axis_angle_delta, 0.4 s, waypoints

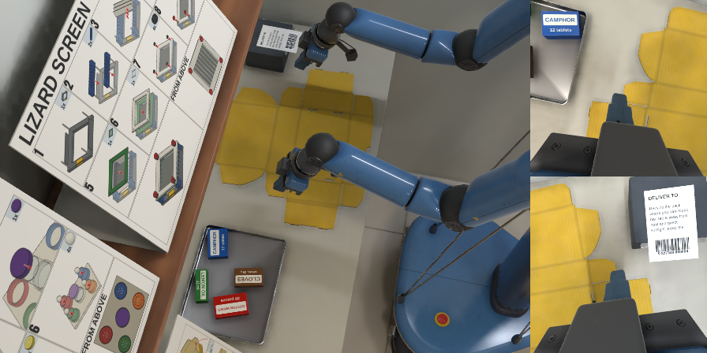R 642 -241 980, 42 3 -91, 7 -100 0, 0. L 615 131 980, 42 3 -91, 6 -100 0, 0. Base. Camera 428 879 2506, 13 -44 -89, -97 -23 -3

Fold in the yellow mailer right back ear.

right position: 0.0 0.0 -4.5; gripper: 0.0
left position: 0.0 0.0 -4.4; gripper: 0.0
base: 0.0 0.0 0.0
